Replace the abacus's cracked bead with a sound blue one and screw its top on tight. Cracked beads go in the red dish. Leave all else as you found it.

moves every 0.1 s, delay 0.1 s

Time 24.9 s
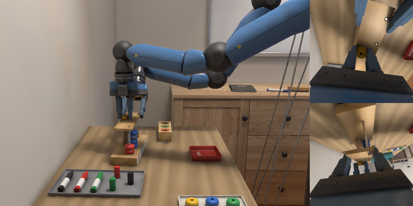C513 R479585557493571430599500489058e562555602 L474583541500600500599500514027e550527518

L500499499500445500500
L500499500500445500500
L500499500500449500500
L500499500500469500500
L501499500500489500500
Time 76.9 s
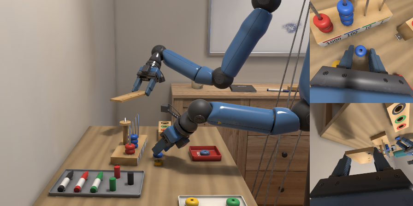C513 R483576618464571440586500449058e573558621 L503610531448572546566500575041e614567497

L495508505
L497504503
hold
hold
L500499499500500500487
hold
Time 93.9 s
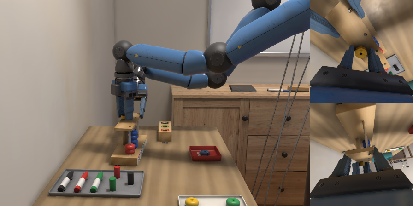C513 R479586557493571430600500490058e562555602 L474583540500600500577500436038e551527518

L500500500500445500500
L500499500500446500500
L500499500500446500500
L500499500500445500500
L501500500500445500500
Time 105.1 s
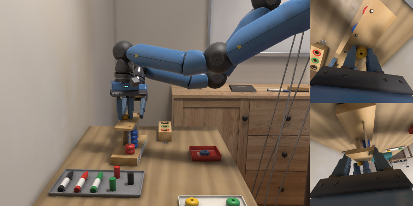C513 R479586557493571430600500490058e562555602 L474583540500600500401500489029e551527518

L501500499500555500500
L501500499500555500500
L500500499500555500500
L501500499500555500500
L501500499500554500500
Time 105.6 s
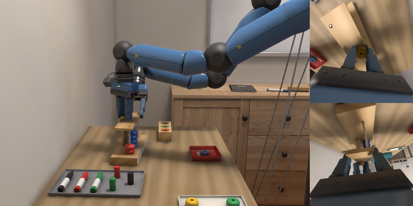C513 R479586557493571430600500491058e562555602 L474583540500600500441500581029e551527518

L500500499500554500500
L500500499500551500500
L501500499500532500500
L501500499500511500500
hold
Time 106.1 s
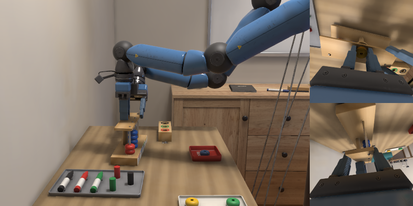C513 R479586557493571430600500491058e562555602 L474583540500600500507500600029e551527518

hold
L501500499500499500510
L500500499500499500509
hold
hold
L501500500500496500500
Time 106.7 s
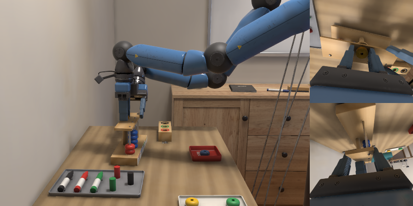C513 R479586557493571430600500491058e562555602 L474583540500600500507500600039e551527518

L501500501500477500500
L500500501500456500500
L500499500500447500500
L501499500500446500500
L501500500500446500500
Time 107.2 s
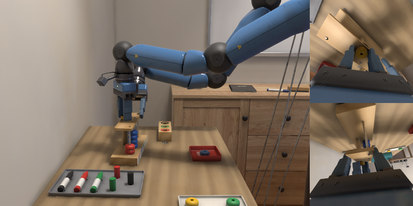C513 R479586557493571430600500491058e562555602 L474583540500600500436500577038e551527518

L500500500500445500500
L500499500500445500500
L500499500500445500500
L500500500500446500500
L500500500500446500500
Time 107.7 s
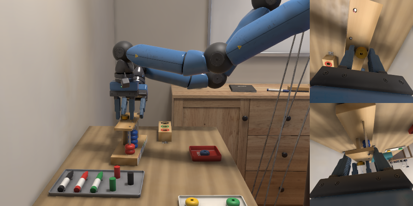C513 R479586557493571430600500491058e562555602 L474583540500600500401500484038e551527518

L501499500500445500500
L501499500500445500500
L500500500500446500500
L500500500500445500500
L500499500500445500500
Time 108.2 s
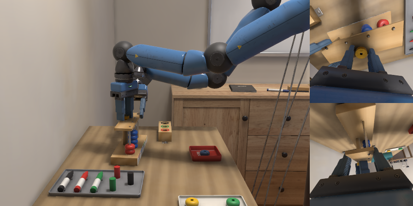C513 R479586557493571430600500491058e562555602 L474583540500600500464500407038e551527518

L501499500500446500500
L501500500501446500500
L500500500501445500500
L500500499500445500500
L500499500500445500500
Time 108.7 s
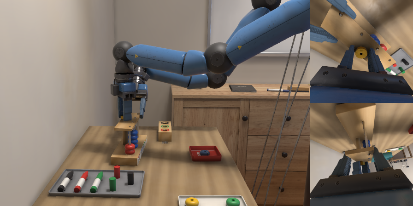C513 R479586557493571430600500491058e562554602 L474583540500600500562500422038e551527518

L501500500500446500500
L500500500500446500500
L500500500500445500500
L500499500500445500500
L501499500500446500500
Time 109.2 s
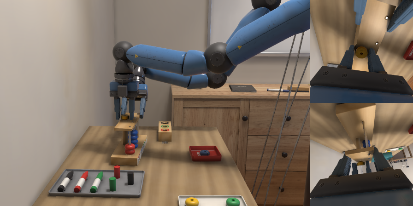C513 R479586557493571430600500491058e562555602 L474583540500600500599500514038e551527518

L501499500500445500500
L500500500500445500500
L500500500500449500500
L500499500500469500500
L500499500500489500500
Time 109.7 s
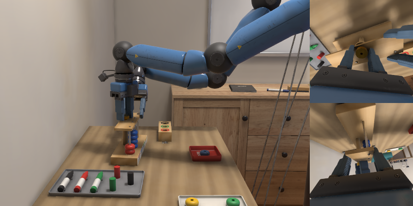C513 R479586557493571430600500491058e562555602 L474583540500600500551500586038e551527518

hold
L501500500500500500477
hold
hold
hold
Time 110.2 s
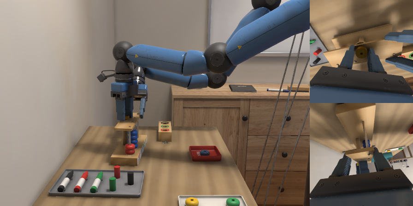C513 R479586557493571430600500490058e562555602 L474583540500600500549500587028e551527518

hold
hold
L500500500500504500500
L500500500500523500500
L500500500500544500500
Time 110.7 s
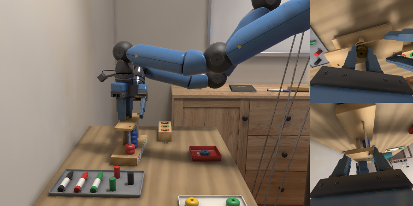C513 R479586557493571430600500490058e562554602 L474583540500600500562500579027e551527518

L500500500500553500500
L500500500500554500500
L500500500500555500500
L500500500500555500500
L500500500500555500500
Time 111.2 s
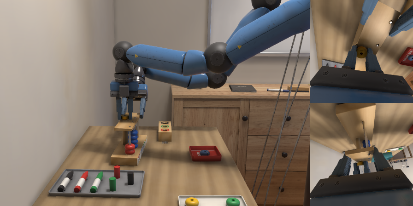C513 R479586557493571430600500490058e562555602 L474583540500600500599500488027e550527518

L501500500500555500500
L501500500500555500500
L501500500500555500500
L501500500500554500500
L501500500500554500500
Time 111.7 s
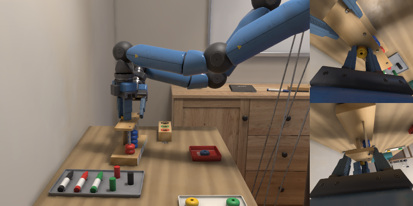C513 R479586557493571430600500491058e562555602 L474583540500600500539500408027e551527518

L501500500500555500500
L501500500500555500500
L501500499500555500500
L501500499500555500500
L501500499500554500500
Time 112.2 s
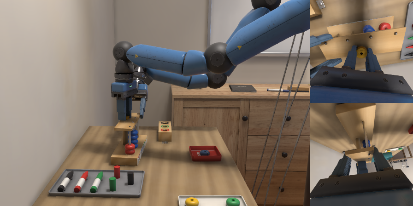C513 R479586557493571430600500491058e562555602 L474583541500600500432500426027e551527518

L501500499500554500500
L501500499500555500500
L501500499500555500500
L501500499500555500500
L500500499500555500500
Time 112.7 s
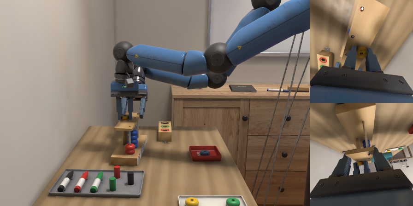C513 R479586557493571430600500491058e562555602 L474583541500600500401500511027e551527518

L500500499500554500500
L500500499500554500500
L500500499500555500500
L500500499500555500500
L500500499500554500500
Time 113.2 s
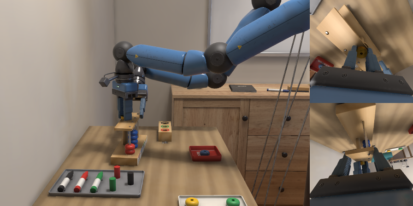C513 R479586557493571430600500490058e562554602 L474583541500600500459500591027e551527518

L500500499500551500500
L500500499500532500500
hold
hold
hold
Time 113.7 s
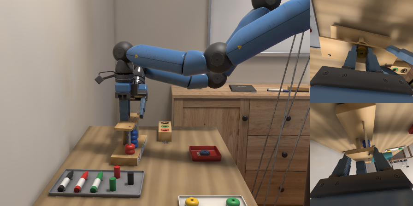C513 R479586557493571430600500490058e562554602 L474583540500600500507500600027e551527518

L500500499500500500511
hold
hold
hold
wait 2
L500499501500488500500
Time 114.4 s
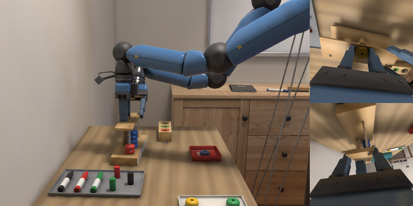C513 R479586557493571430600500490058e562555602 L474584540500600500507500600038e551527518

L500499501500467500500
L500500500500453500500
L500500500500449500500
L501499500500449500500
L501499500500449500500
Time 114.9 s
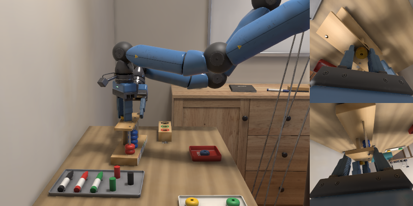C513 R479586557493571430600500490058e562555602 L474583540500600500432500574038e551527518

L501500500500449500500
L500500500500449500500
L500500500500449500500
L500500500500449500500
L501500500500449500500
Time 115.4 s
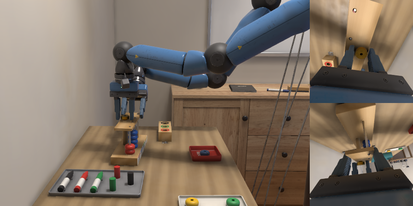C513 R479586557493571430600500490058e562555602 L474584540500600500403500476038e551527518

L501499500500449500500
L500499500500449500500
L500500500500449500500
L500500500500449500500
L501500500501449500500
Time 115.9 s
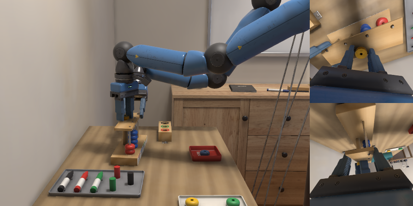C513 R479586557493571430600500490058e562555602 L474584540500600500456499410038e551527518

L500499500501448500500
L500499500500449499500
L500499500500449499500
L501500500500449500500
L500500500500449500500
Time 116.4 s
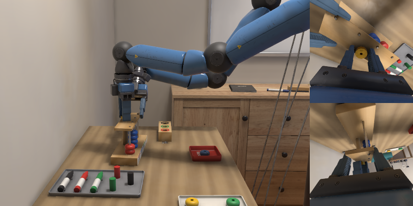C513 R479586557493571430600500490058e562555602 L474584540500600500550500414038e551527518

L500499500500449500500
L500499500500449500500
L501500500500449500500
L500500500500448500500
L500499500500449500500
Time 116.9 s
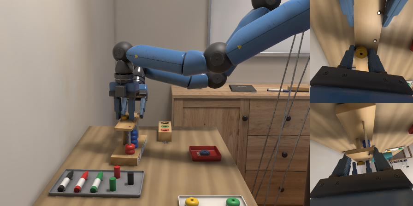C513 R479586557493571430600500490058e562555602 L474584540500600500600500494038e551527518

L500499500500461500500
L501500500500481500500
hold
hold
L500499500500500500477
hold
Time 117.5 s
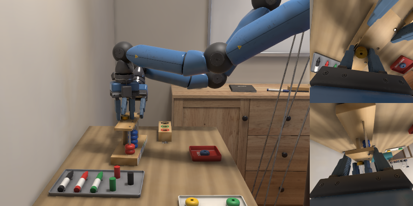C513 R479586557493571430600500490058e562555602 L474584540500600500596500529038e551527518

hold
hold
hold
hold
L500500500500512501500
L500500500500533501500
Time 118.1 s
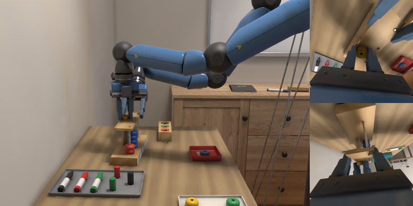C513 R479586557493571430600500490058e562555602 L474584540500600500597500522029e551527518

L500500500500547500500
L500500500500550500500
L501500500500551501500
L501500500500551501500
L500500500500551500500
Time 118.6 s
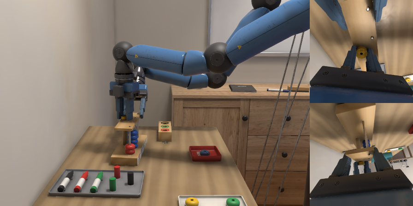C513 R479586557493571430600500491058e562555602 L474583540500600500569500428029e551527518

L500500500500551500500
L501500500500552500500
L501500500500552500500
L501500500501551500500
L501500499501551500500
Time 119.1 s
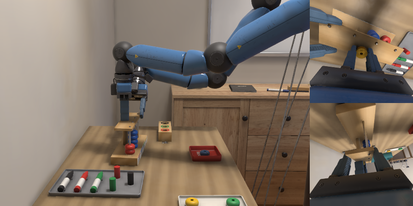C513 R479586557493571430600500491058e562554602 L474584540500600500489500401029e551527518

L501500499500551500500
L501500499500551500500
L501499499500551500500
L501499499500551500500
L501499499500552500500
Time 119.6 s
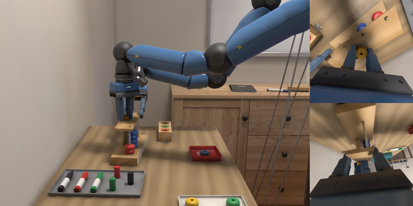C513 R479585557493571430600500491058e562554602 L474584540500600500412500453029e551527518

L500499500500553500500
L500499501500544500500
L500499501500530500500
R500499500 L500500500500497500500
hold
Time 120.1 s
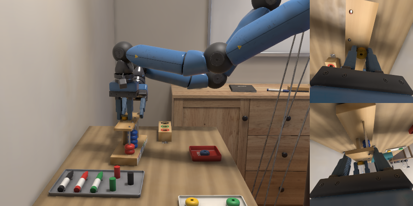C513 R479585558493571430600500491058e562554602 L474584540500600500400500506027e551527518

R500499500500500500500
hold
hold
L500500500500521500500
L500500500500543500500
L501500500500553500500
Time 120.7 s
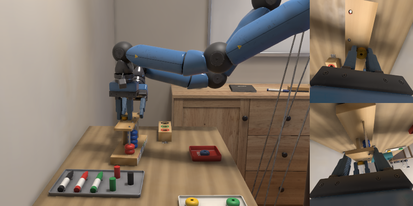C513 R479585557493571430599500490058e562555602 L474584540500600500405500532027e550527518

L501500500500552500500
L501500501500534500500
L502500500500514500500
hold
hold
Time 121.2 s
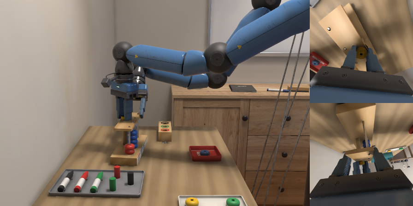C513 R479585557493571430599500490058e562555602 L474584540500600500431500573029e551527518

L500500500500500500500
hold
hold
hold
L501500500500500500517
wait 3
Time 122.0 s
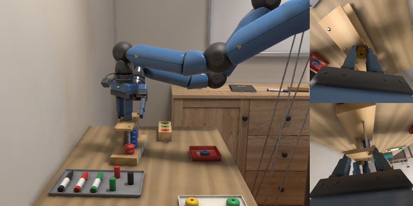C513 R479585557493571430600500490058e562555602 L474584540500600500431500573029e551527518

hold
L500499500
L500498500
L501492499
L501484499500501501500
